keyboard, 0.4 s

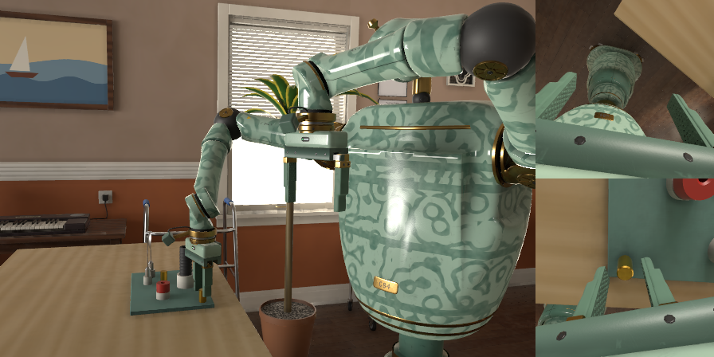R -156 387 1083, 0 100 0, -55 0 84, 40. L 83 116 784, 0 100 0, -64 0 77, 110. Base. Camera 432, 0 10 99, 100 -2 0

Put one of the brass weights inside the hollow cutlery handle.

R> f1 x40
